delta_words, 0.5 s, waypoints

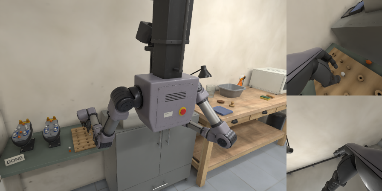R 389 428 1221, 64 -68 36, -74 -41 54, 96, tips 15 -12 123, 26 105 124, 5 106 125, -16 106 122, -40 102 103. L -431 751 1186, 0 100 0, 18 0 -98, 11, tips 15 -28 125, 22 -64 126, 5 -44 74, -11 -40 66, -27 -38 59. Base. Camera 813, 1 34 94, 100 -3 0

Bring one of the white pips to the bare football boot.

R right 0 L right 5 down 38 away 2 cw 1 close 1t500501500i500500500m500500500r500500500l500500499 B500500500
